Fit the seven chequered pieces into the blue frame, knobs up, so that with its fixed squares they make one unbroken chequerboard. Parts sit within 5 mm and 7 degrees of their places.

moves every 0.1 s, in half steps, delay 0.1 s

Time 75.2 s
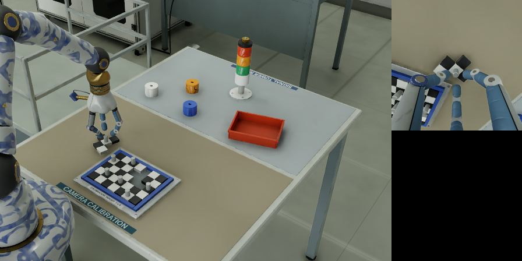C536 R428732560500600500567500574028t500478646i519511647m481511647e386622510

R499518497t500505500i495497500m505497500
R499520497
R499516497t500505500i495497500m505497500
R500512500t500505500i495497500m505497500
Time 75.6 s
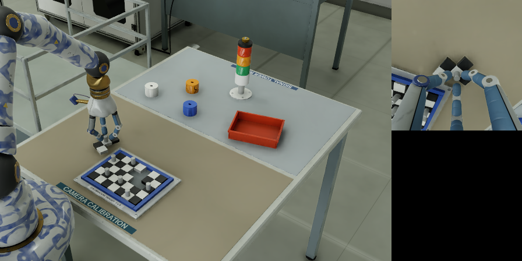C536 R428735559500600500567500574020t500482646i515509647m484509647e386623511

Rt500505500i495497500m505497500
Rt500505500i495497499m506497499
Rt500503500i500500499m502499499
Rt500508496i488493493m512493493
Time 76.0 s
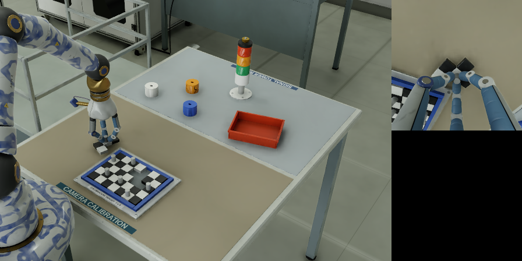C536 R428737559500600500567500574011t500487647i512507648m489506648e386624512

Rt500516490i477487484m522487484
Rt500516490m523487484
Rt500515491i479488486m521488486
Rt500514492m521489486
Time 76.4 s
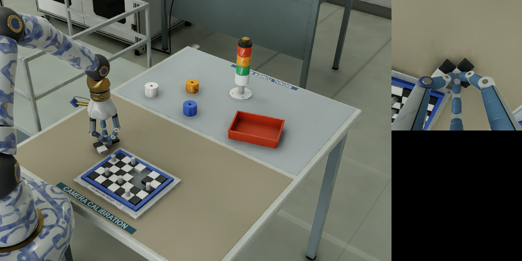C536 R428737559500600500567500574007t500489646i511506646m490505646e386624512

hold
hold
R500490500
R501478498
R503456495
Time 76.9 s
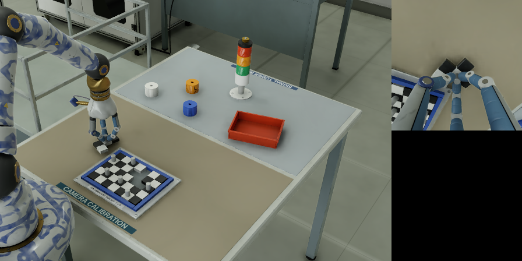C536 R428736559500600500567500574008t500489646i511506646m490506646e386624511

R509442487500498500500
R526446466500492500500t500516490i476487483m523487483
R544462440500486500500t500519489i474486481m526486481
R561480417500482500500t500521487i472485478m528485478e530470462
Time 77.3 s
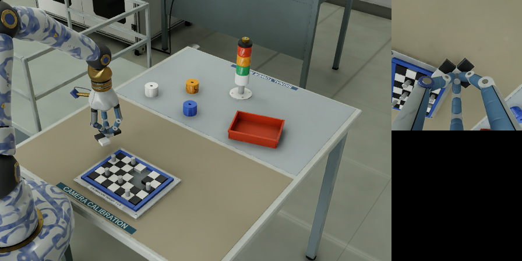C536 R432725554500600501564499577007t500489646i511506646m490505646e387617505

R571494404500480500500e535474465
R576500398500478500500t500520487
R577500397498478499500
R570504406498480499500
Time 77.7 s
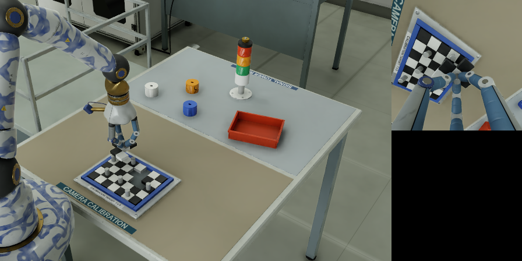C536 R448724533500600502551498586007t500489645i510506646m490505646e395611496

R558510420498484499500
R539526446498490499500
R521538470498494499500
R509532487
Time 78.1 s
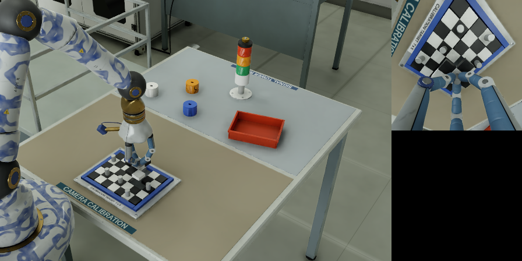C536 R458728518500600502542498591007t500489645i510506646m490506646e405609491

R502520496
Rt500517490i474486482m526487481
Rt500513493i479489487m521490486
hold
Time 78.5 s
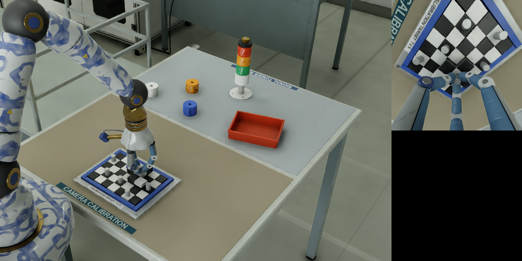C536 R459732517501600501541499591007t500489645i511506646m490506646e407612494

R500500500i479489486
hold
hold
hold
R500498500503498499500
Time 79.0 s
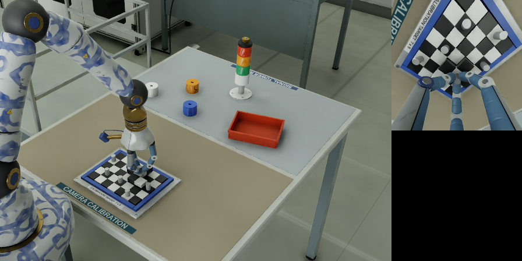C536 R459732517501600501541499591007t500489646i511506646m490506646e407612494

R500500500506498497500e497496494
R501500498509496496500
R501500498509496496500
R499502497506498497500
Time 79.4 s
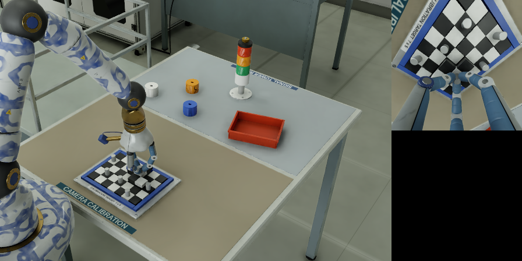C536 R459732517503600506539493592007t500489646i511506646m490506646e407611492

R500506500
R500508500
R500508500
R498508499
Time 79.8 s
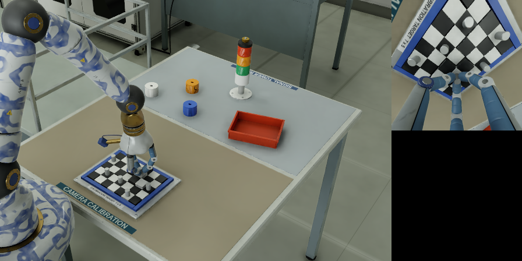C536 R459734517504600508539491592007t500489646i511506646m490506646e408610491

R500508500t500516490i476488483m524488483
R500508500t500519488i472486479m527486479
R501508498t500520488i471485478m528485478
R501506498
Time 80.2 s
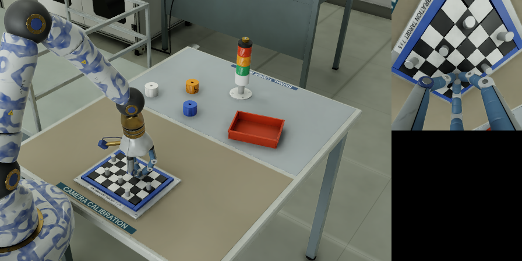C536 R459736517504600508538491592007t500489645i511506646m490506646e409611492

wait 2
Rt500511494i483491489m517491489
Rt500501499i498499499m502499499
Rt500499500i501500500m499500500
Rt500499500i501501500m499501500
Rt500498500i501501500m499501500
Rt500498500i502501500m498501500
Rt500494500i504502499m495503499
Rt500495501i504502500
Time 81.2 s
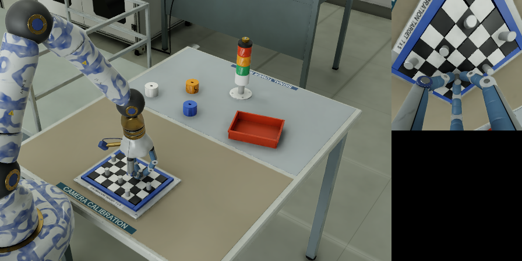C536 R459736517504600508539491592013t500486645i513508647m487507647e410611492

Rm497502500
hold
R500496500t500496500i503502500m497501500
R500488500m498501500
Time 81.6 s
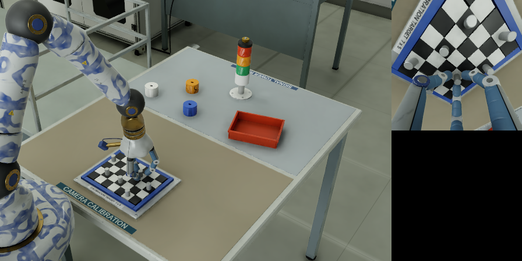C536 R459736517504600508539491592022t500481646i517510647m483510646e410611492

R496474500t500495500i504502500m496502500
R487454499t500491500i508504500m492505500
R467438498497498501500t500487500i512507500m488507500
R440432497494500503500t500484500i515509500m485509500
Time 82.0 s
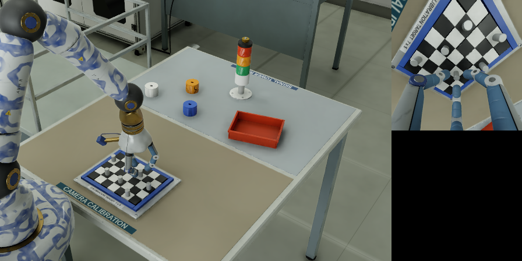C536 R459732517504600508539491592030t500477646i520511647m480511646e406608489

R421432495491500504500t500484500i515509500m485509500
R414432494490500506500
R429432495493500505500
R456430496494500503500
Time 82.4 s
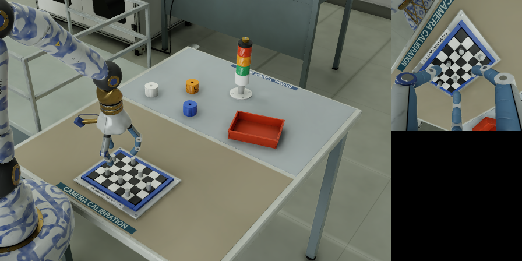C536 R443716515502600503538497592070t500457646i537522647m463522646e395601474

R480432498
R491432500
R497446501499500502500
R499474502
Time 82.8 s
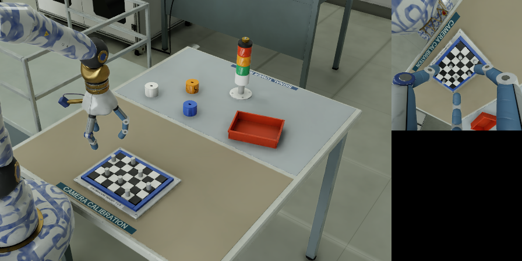C536 R437702515501600500538499592075t500455646i539523647m461523646e394598458

hold
hold
hold
hold
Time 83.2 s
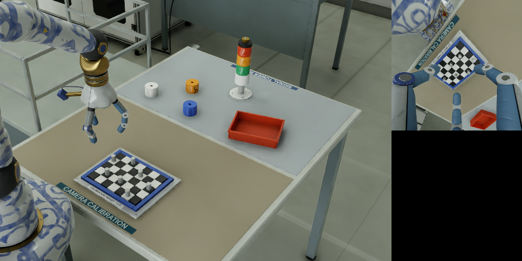C536 R437697515500600500538500592075t500455646i539523647m461523646e394598457

hold
hold
hold
hold
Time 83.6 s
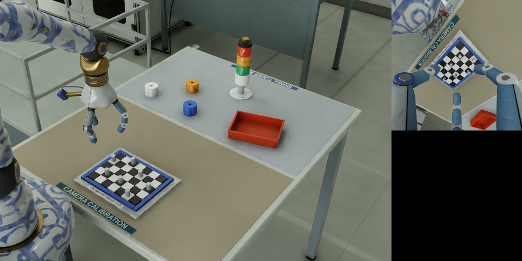C536 R437697515500600500538500592075t500455646i539523647m461523646e394598457

hold
hold
hold
hold
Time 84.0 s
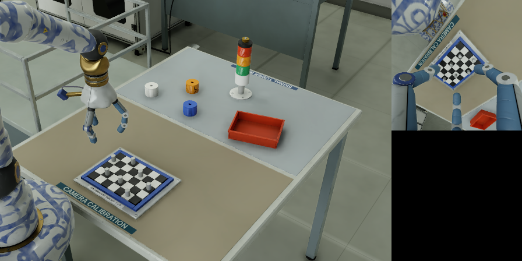C536 R437697515500600500538500592075t500455646i539523647m461523646e394598457

done
